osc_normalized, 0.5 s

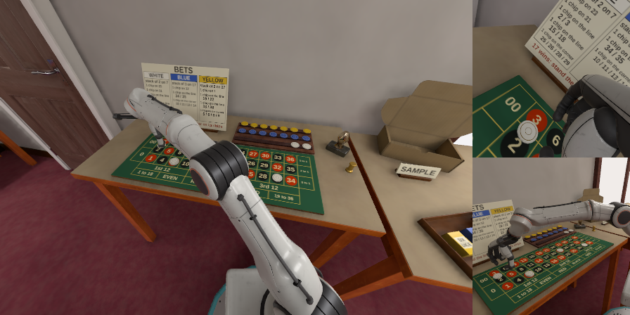R 705 497 45, 1 1 -100, 100 4 1, 29, tips 23 31 155, 23 102 157, 9 62 103, -14 58 89, -30 55 82. Base. Camera 24 158 565, 73 -1 -69, -2 -100 0

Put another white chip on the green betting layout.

[-0.017, -0.750, 0.038, -0.011, -0.007, 0.018, 0.57, 0.000, 0.000, 0.000, 0.000, 0.000, 0.000, 0.000, 0.000, 0.000, 0.000, 0.000, 0.019, -0.001, 0.002, 0.010, 0.000, 0.000, 0.000]
